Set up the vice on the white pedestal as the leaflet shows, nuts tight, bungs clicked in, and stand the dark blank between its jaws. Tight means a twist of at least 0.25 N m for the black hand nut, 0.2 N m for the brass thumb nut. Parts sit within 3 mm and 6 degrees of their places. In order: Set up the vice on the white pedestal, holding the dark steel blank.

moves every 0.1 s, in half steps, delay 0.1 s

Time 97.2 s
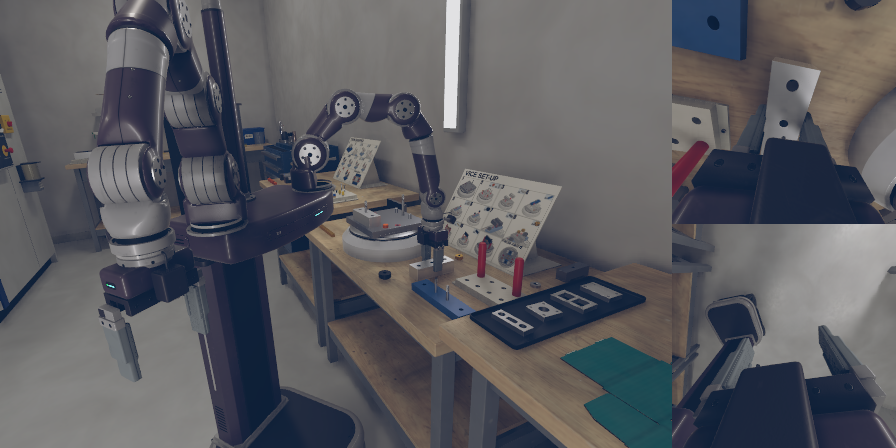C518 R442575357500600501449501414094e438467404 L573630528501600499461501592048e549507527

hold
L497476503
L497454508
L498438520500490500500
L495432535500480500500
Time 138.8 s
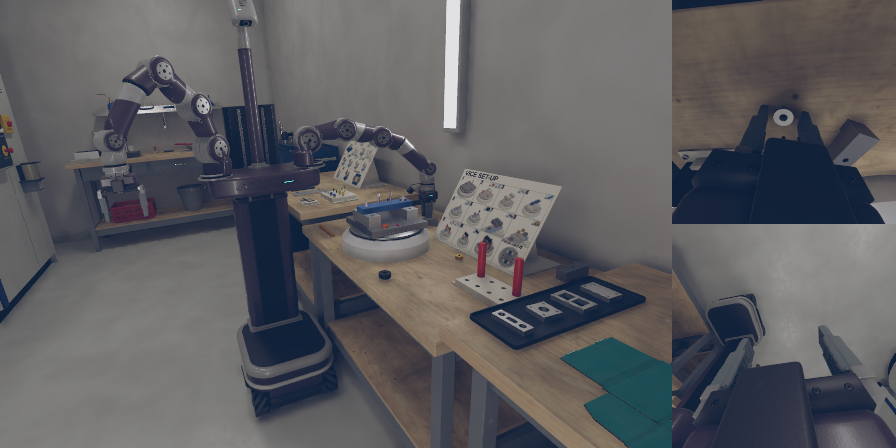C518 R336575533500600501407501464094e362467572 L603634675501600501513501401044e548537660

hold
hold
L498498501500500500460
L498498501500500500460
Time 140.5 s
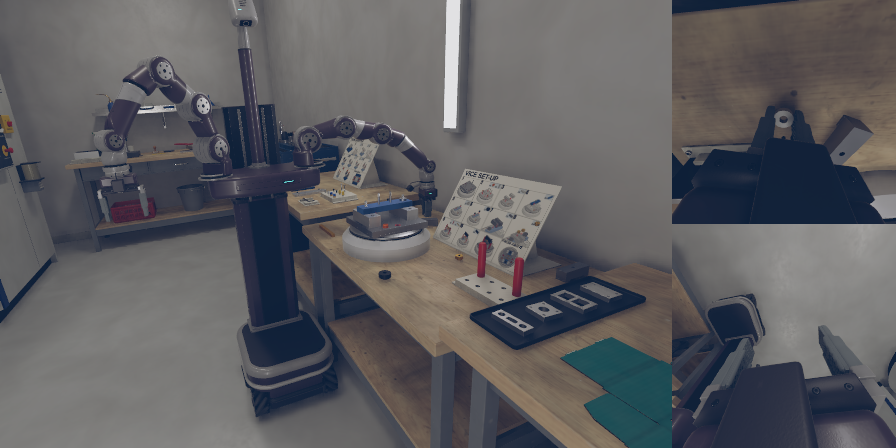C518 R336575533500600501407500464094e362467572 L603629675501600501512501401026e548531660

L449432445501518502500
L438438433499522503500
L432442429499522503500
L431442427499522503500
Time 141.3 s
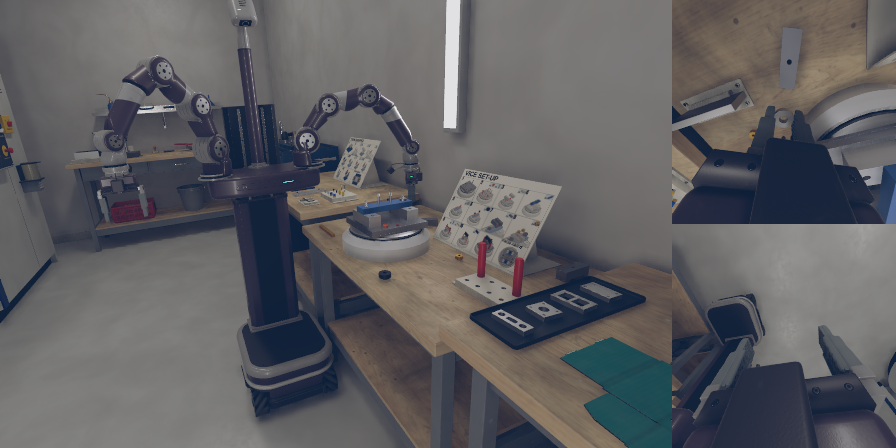C518 R336575533500600501407500464094e362467572 L579604649503600501484501401026e534493645

L432446424499522503500
L430448425499522503500
L430450425499524503500
L430452425499524503500
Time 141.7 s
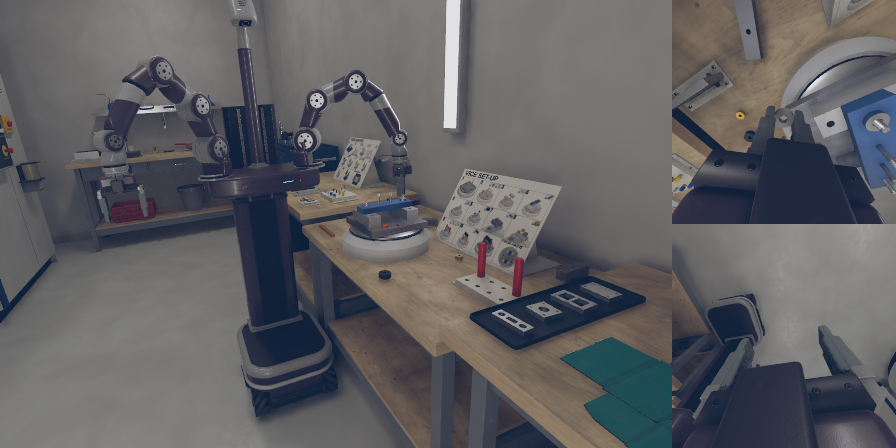C518 R336575533500600501407501464094e362467572 L565593633502600501468502405026e523480636

L430454425499524503500
L430456425499524503500
L429456423499524503500
L429460423497524503500
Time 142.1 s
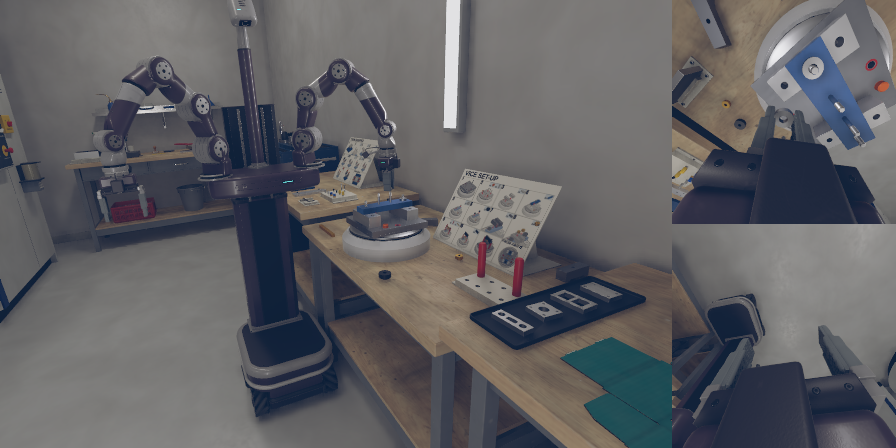C518 R336575532500600501407501464094e362467572 L550583616503600501452502412026e509471629

L429474421497524503500
L429488421499526503500
L434504428499526503500
L444518437497522503500
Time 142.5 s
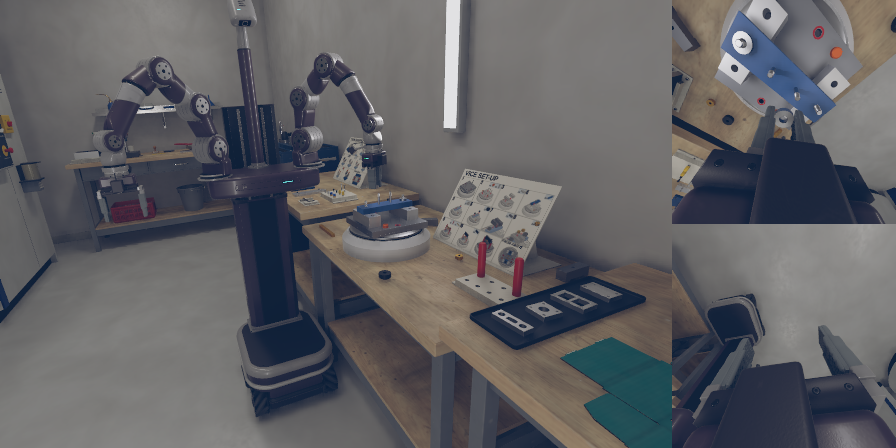C518 R336575532500600501407501464094e362467572 L535578599502600501437502423026e498466623

L462532461497512503500
L482538482
L493528494498502501500
hold
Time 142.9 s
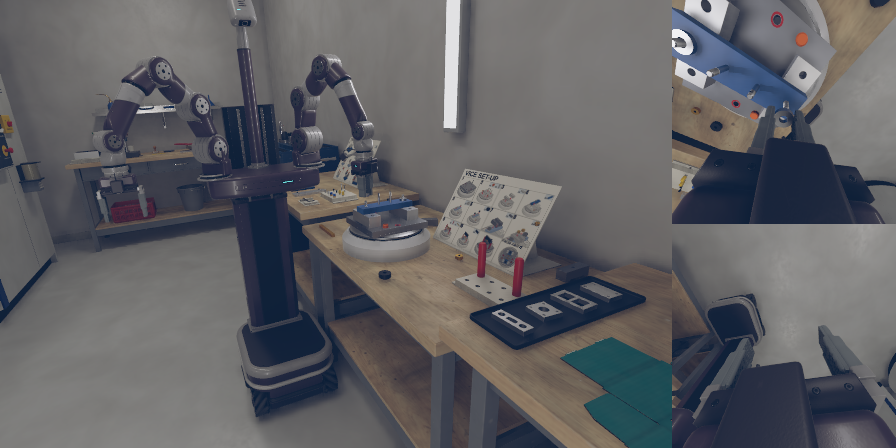C518 R336575532500600501407501464094e362467572 L526584590501600500429501429026e498469617

hold
hold
hold
hold
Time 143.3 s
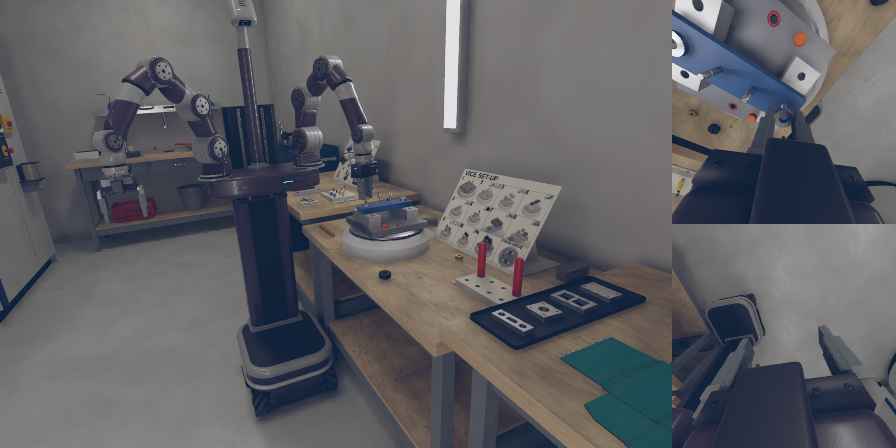C518 R336575532500600501407501464094e362467572 L526585590501600500429500430026e498470616

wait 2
L503502501
L503504501
L503508501
L501508502
L499508503
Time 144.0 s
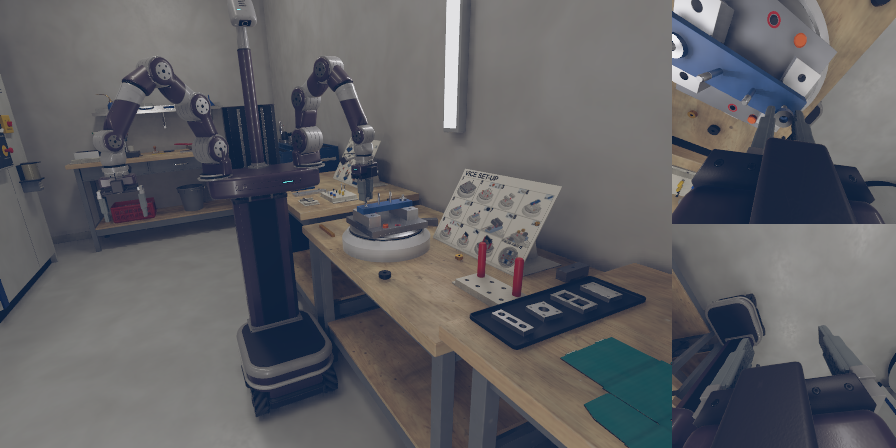C518 R336575532500600501407501464094e362467572 L527586589501600500429500430026e499471615

L499508503
L501510502
L501508502
L501508502
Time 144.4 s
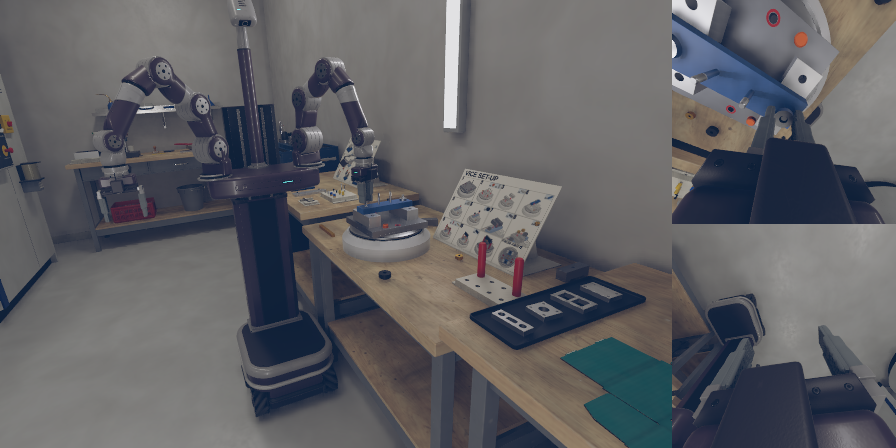C518 R336575532500600501407501464094e362467572 L527588589501600500429500430026e500472614

L501508502
L501510502
L501510502
L501508502
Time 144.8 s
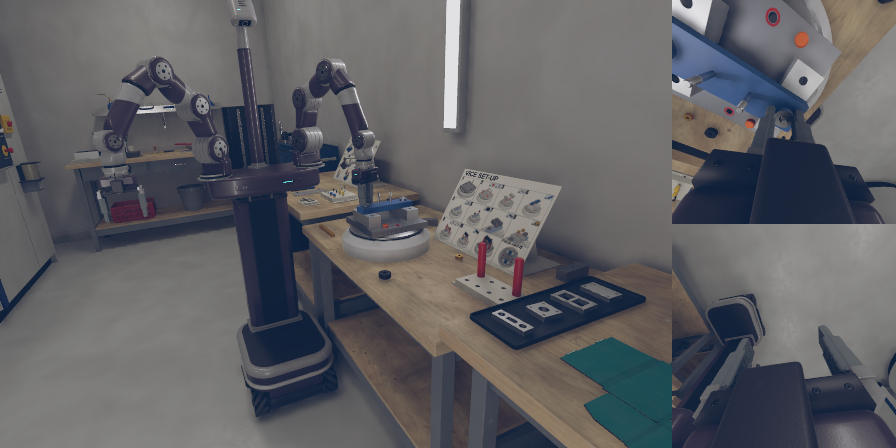C518 R336575532500600501407501464094e362467572 L527591589501600500429500430026e501473613

L501508502
L501506502
hold
L501498502
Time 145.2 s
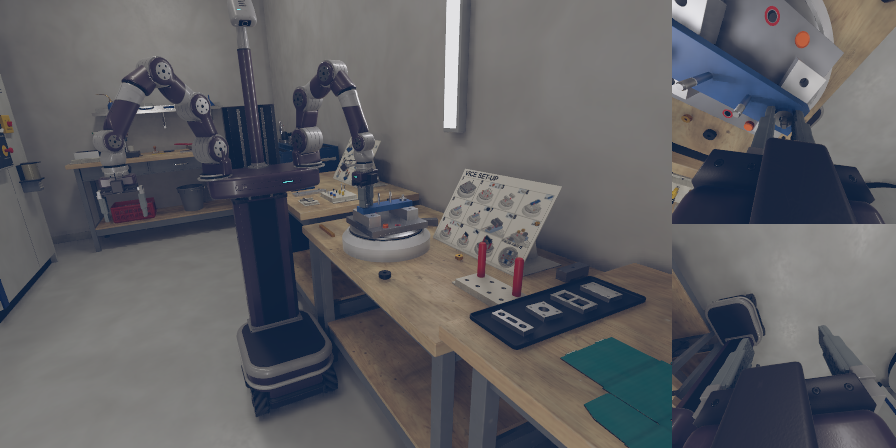C518 R336575532500600501407501464094e362467572 L527592589501600500429500430026e502474612

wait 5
L501500502500500500511
hold
hold
hold
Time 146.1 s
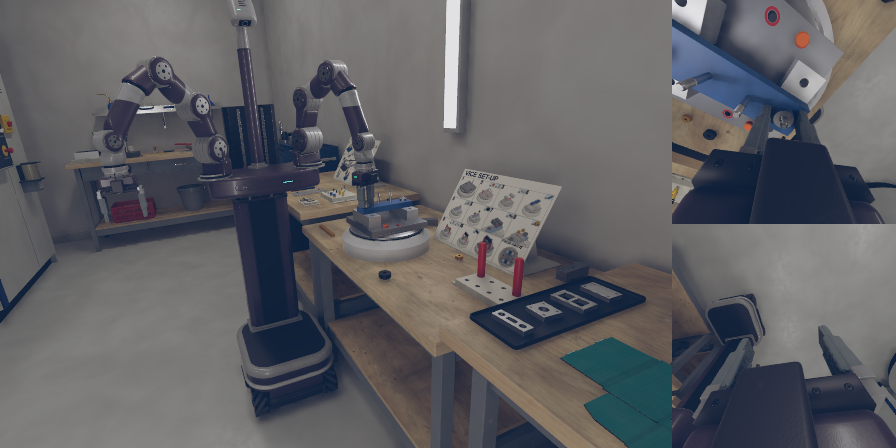C518 R336575532500600501407501464094e362467572 L527592589501600500429500430037e502474612

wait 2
L500476500
L500454496500498500500
L502450478500486500500
L505460459500470500517
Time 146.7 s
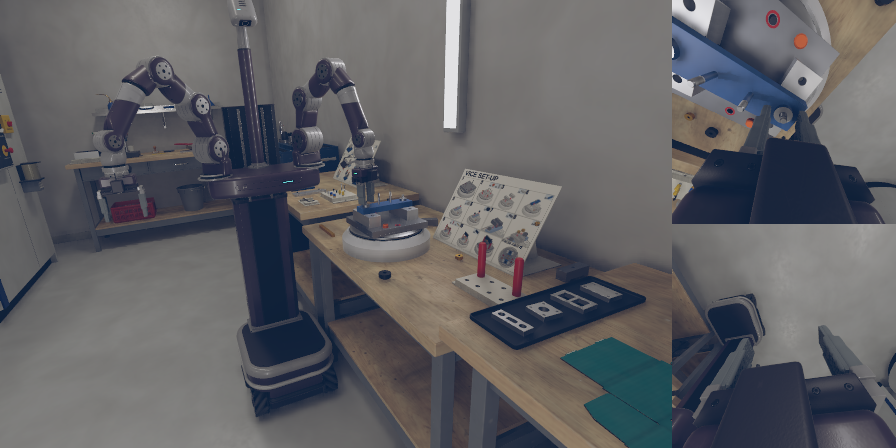C518 R336575532500600501407501464094e362467572 L527588589501600500429501429037e500471614

L510478440500460500500
L511498426501454502500
L511518422498450501500
L510532425498450501500
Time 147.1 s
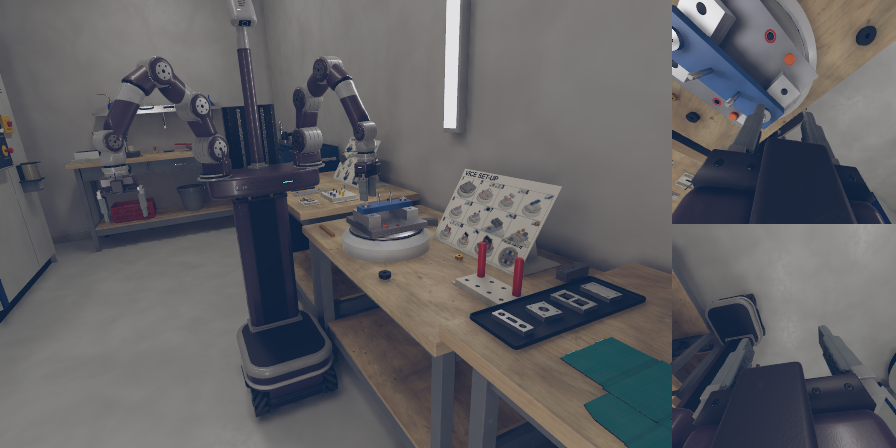C518 R336575532500600501407501464094e362467572 L528582577501600501451501413054e499472610

L511538426497450499500
L510542429497452499500
L510552429497454499500
L513560426497454499500
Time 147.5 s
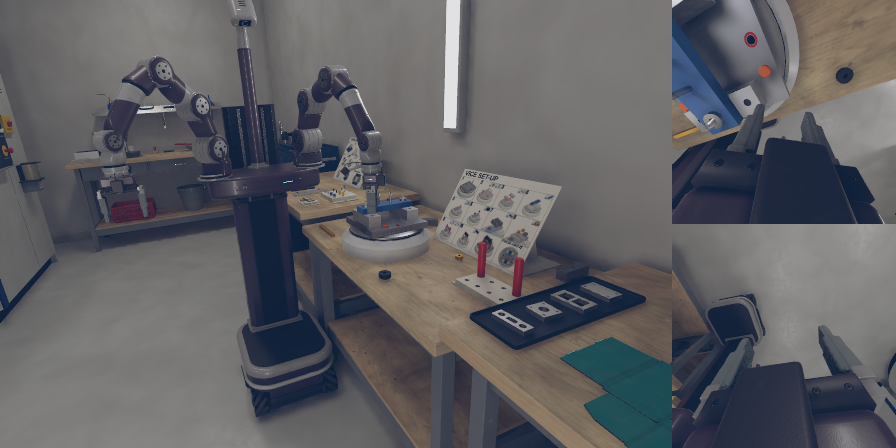C518 R336575532500600501407501464094e362467572 L530590560501600501486501401054e503481597

L511568426497456499500
L510570429497456499500
L510572429496454500500
L510572429496454500500
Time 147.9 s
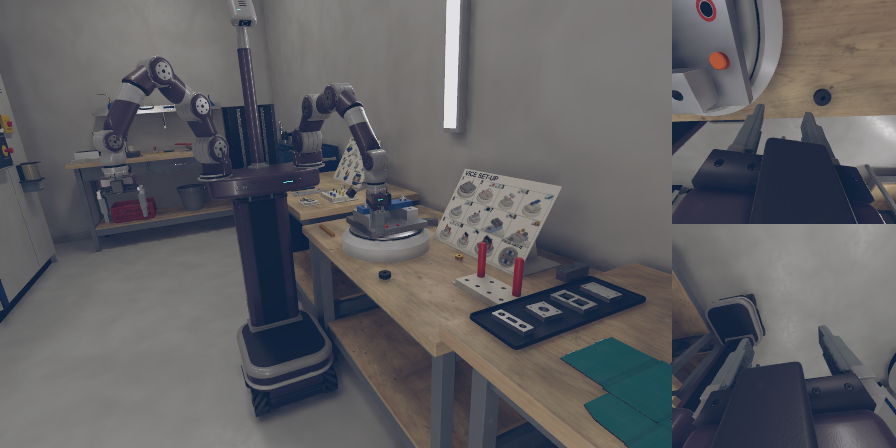C518 R336575532500600501407501464094e362467572 L533604544501600501519501402054e506497585

L510572431497456499500
L511572433497456499500
L508558447497464499500
L506540463497476499500
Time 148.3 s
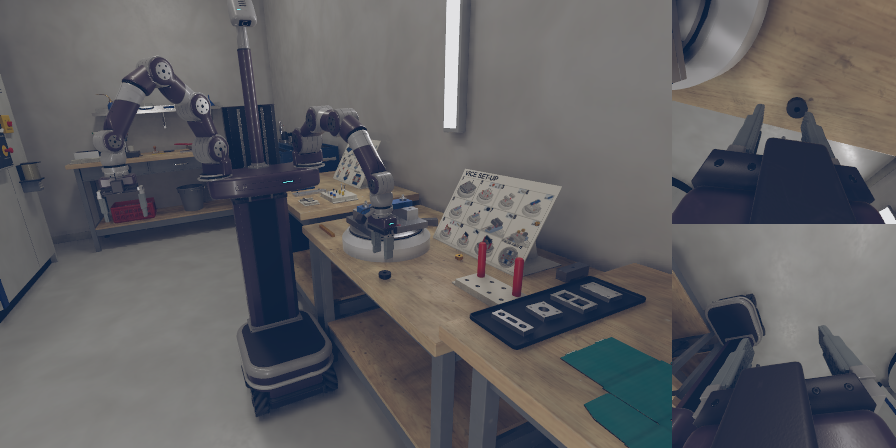C518 R336575532500600501407501464094e362467572 L535620529500600501551501414054e508518575

L503520481495488498500
L502508495
L501500502497500499500
L501498502500500500500
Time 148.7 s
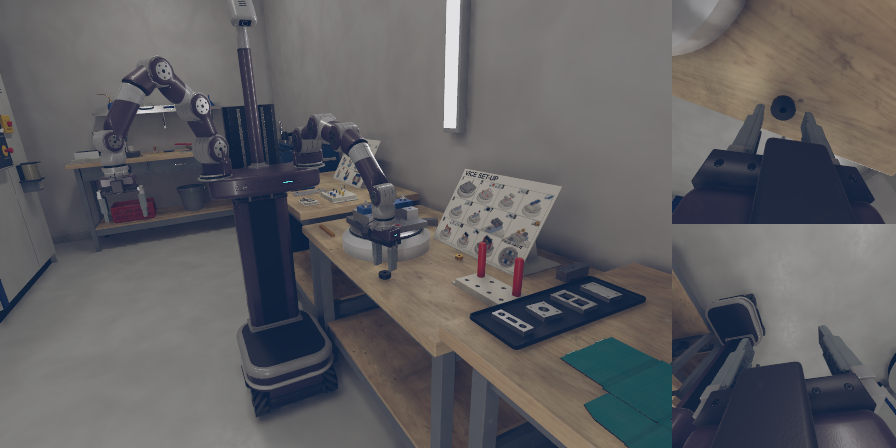C518 R336575532500600501407501464094e362467572 L535625524501600500560499420054e508527573

hold
L501500502
L501502502
L499514503
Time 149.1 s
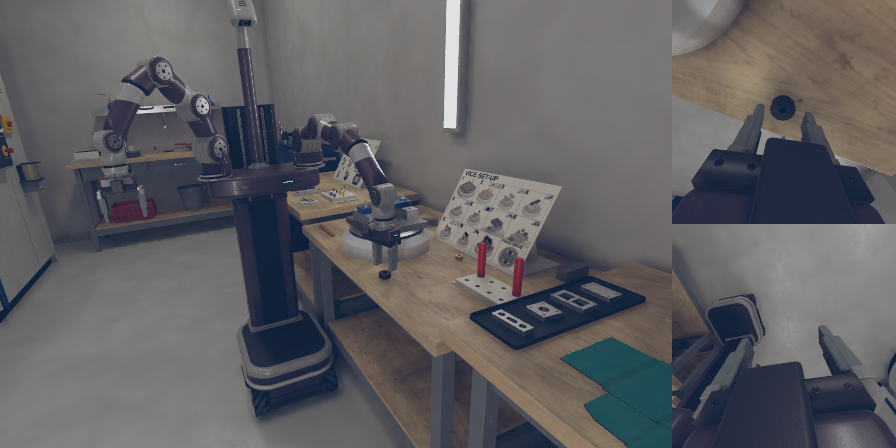C518 R336575532500600501407501464094e362467572 L535625523501600500561499420054e508527573

L498526501
L498532501
L500530500
L501522502
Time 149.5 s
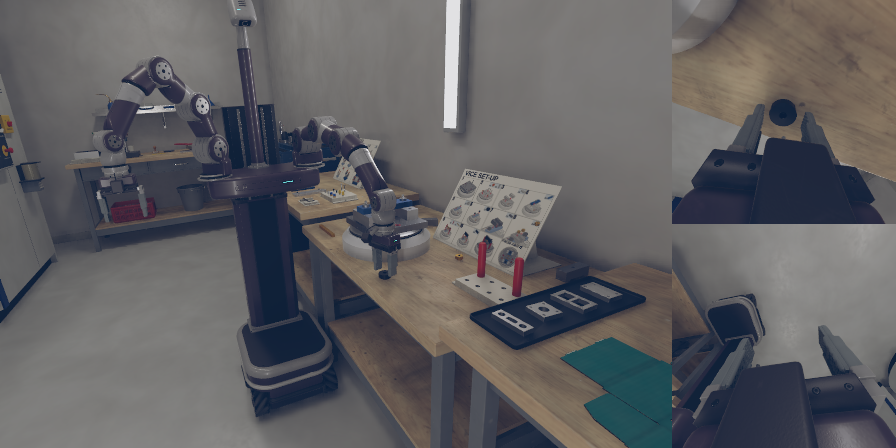C518 R336575532500600501407501464094e362467572 L535630523501600500560500420054e508532572

L501512502
hold
hold
L499498503498500501460
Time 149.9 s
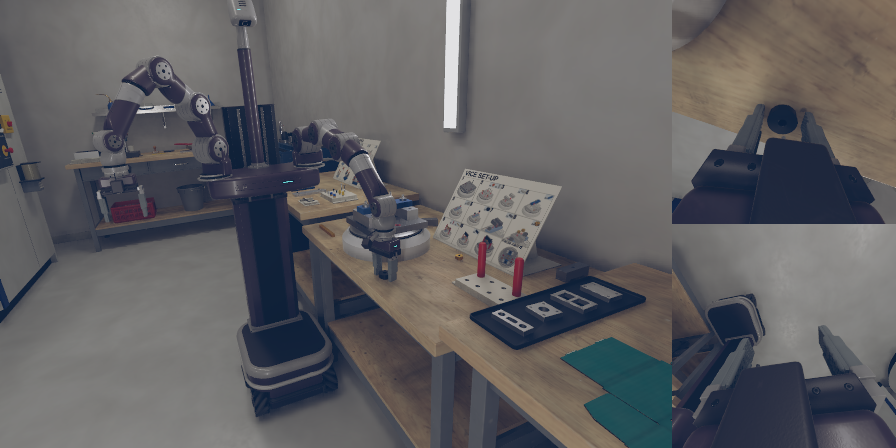C518 R336575532500600501407501464094e362467572 L535634523501600500560500420054e508535572

L499498503498500501460
L501498502500500500460
hold
hold
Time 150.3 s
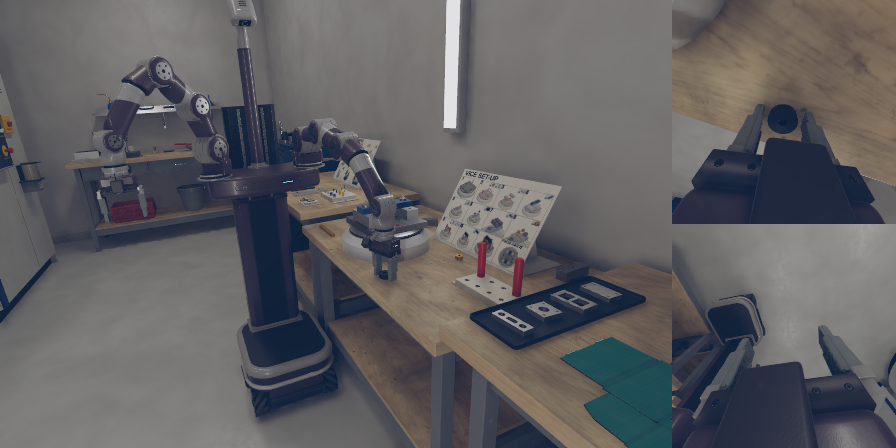C518 R336575532500600501407501464094e362467572 L535634523500600500560499420054e508535572

hold
L501498502500500500460
L501498502500500500490
L499498503500500500490
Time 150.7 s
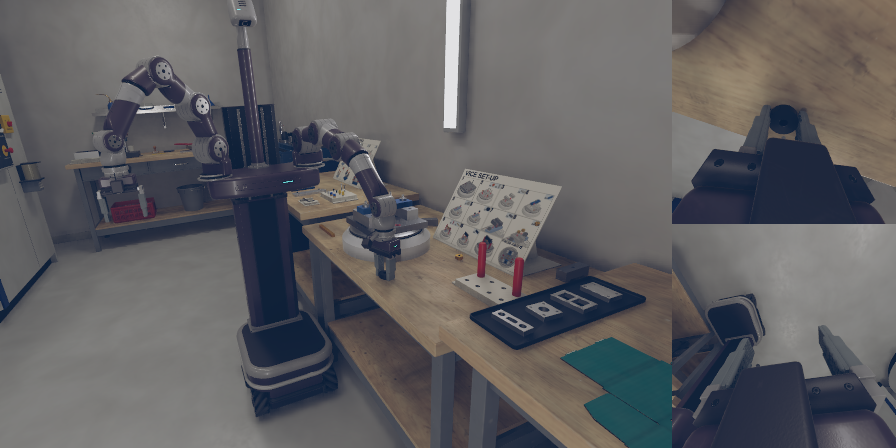C518 R336575532500600501407501464094e362467572 L535634523501600500560500420038e508535572

L499498503500500500490
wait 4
L500474504
L498452512500498500500
L497440529500484500500
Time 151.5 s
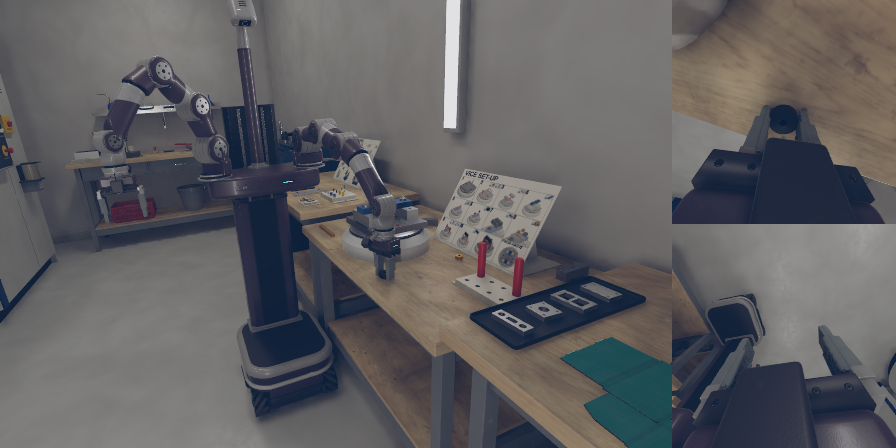C518 R336575532500600501407501464094e362467572 L535632523501600500560499420038e508533572

L495438545501470502500
L493432561501460502500
L490428575501452502500
L490426580503450501500
